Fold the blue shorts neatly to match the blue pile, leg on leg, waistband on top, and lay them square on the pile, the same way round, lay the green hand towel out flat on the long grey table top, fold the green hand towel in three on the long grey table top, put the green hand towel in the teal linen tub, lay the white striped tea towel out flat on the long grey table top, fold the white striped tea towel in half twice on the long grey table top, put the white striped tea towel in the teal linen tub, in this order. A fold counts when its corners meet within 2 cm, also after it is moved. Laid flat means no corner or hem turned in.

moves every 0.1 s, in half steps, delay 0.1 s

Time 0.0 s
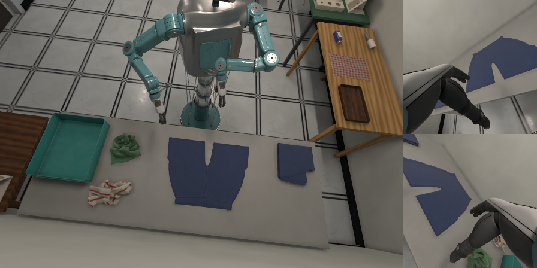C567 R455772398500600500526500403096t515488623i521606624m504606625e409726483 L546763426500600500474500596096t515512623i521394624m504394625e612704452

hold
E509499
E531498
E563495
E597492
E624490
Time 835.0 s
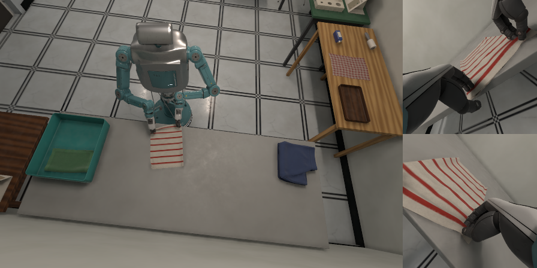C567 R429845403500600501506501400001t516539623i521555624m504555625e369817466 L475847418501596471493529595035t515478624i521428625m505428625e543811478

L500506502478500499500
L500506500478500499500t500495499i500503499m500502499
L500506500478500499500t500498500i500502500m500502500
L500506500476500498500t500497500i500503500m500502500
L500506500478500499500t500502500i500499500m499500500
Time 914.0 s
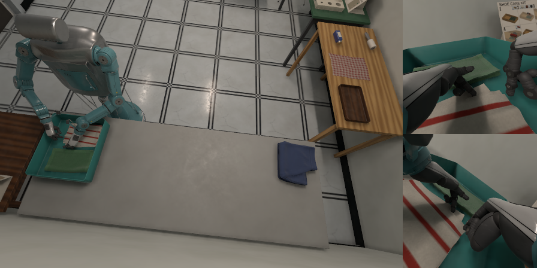C567 R264838381522597487508485401000t521544580i518547624m506544574e203794467 L281844370442582498503505600000t552414591i517451625m506456575e364804444

R501492506511514493500 Lt471539492
R500496504509512493500 Lt471539492i501509496
R500498504506508495500 Lt469541491
Lt471540492i501508497
Lt471539491i500501500
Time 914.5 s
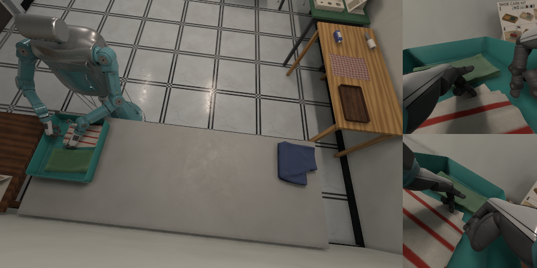C567 R264836384527596494493495400000t521544580i518547624m506544574e205795467 L281844370442582498503505600000t553414591i518453624m506456575e364804444

Lt470541490i500501500
Lt470541490i500502499
Lt472539492
Lt470541490
Lt472539491i501506498
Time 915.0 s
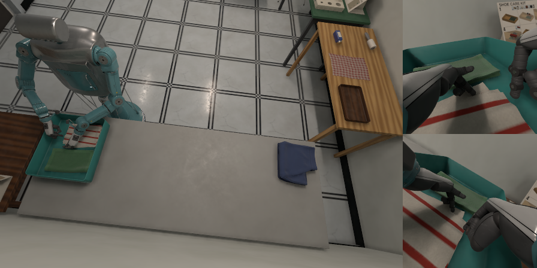C567 R264836384527596494493496400000t521544580i518547624m506544574e205795467 L281844370442582498503505600000t552414591i517448626m506456575e364804444

L502496500t470541490i501506498
L502490500t470541490i501507498
L504480500t472539492i501506498
L510472499498500498500t470541490i501504499
L516468501498502496500t472539491
L525468506495506492500t470541490i501504499
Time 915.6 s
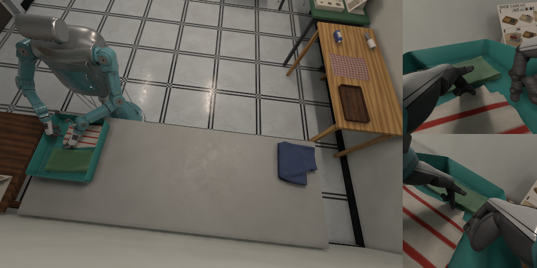C567 R264836384527596494493496400000t521544580i518547624m506544574e205795467 L282841370443582497503506600000t552414591i516448626m506456575e365804444

L529470507495508488500t471541490i500503499
L533476507495508484500t473539491i499503499
L535480507493508485500t472541490i499506498
L535486507493508487500t474540490
L529490507495508488500t473541490i498506498
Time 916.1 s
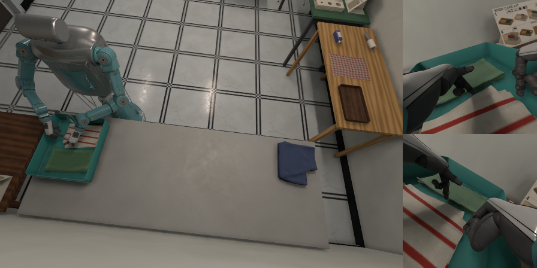C567 R264836384527596494493496400000t521544580i518547624m506544574e205795467 L290834371452587496510510599000t552414591i516445626m506456575e373803443

L523494506497506488500t474541490i497504499
L514498503499504492500t474541490
L506498501t477540491i497506498
Lt478540490i496507498
Lt477542489
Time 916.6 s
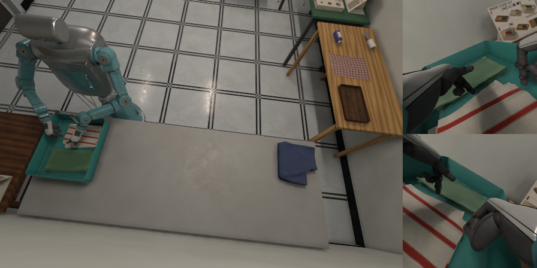C567 R264836384527596494493496400000t521544580i518547624m506544574e205795467 L296832372458591496516512598000t552413590i516445626m506456575e378802442

Lt479540490i496506498
Lt479540490i496506498
Lt478542489
L500500498t479540490i496506498
Lt479541490
Lt478542489
Lt478542489
Lt478542489
Lt479540490i496506498
Rt500500508i498509503 Lt479541489i496507497
Rt498492529i497528504 Lt478542489i496507498
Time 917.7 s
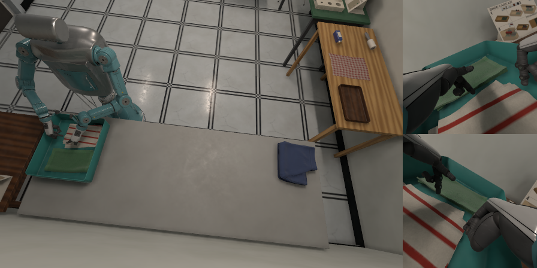C567 R264836384527596494493496400000t521544580i518547624m506544574e205795467 L296832372458591496516512598000t552413590i516445627m506456575e378802442

Rt495468542i497545502 Lt479541490
Rt495449533i499543499 Lt479541490i495504498
Rt497455515i500535495 Lt478542489
Rt499472500 Lt479541490
Rt500488498 Lt479541489
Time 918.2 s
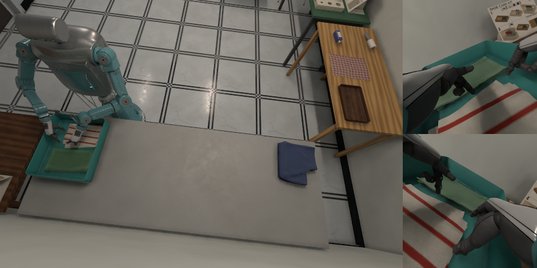C567 R264836384527596494493496400062t515495625i515601625m506544574e205795467 L296832372458591496516512598000t552413590i516446626m506456575e378802442

Lt478543489
Lt478543489
Lt479541489
Rt500502501i501498501 Lt479541490
R500502500 Lt479541489
R500504498502500500500t500505501i500496501 Lt479541490
R500506498t500502500i500499500 Lt479542489
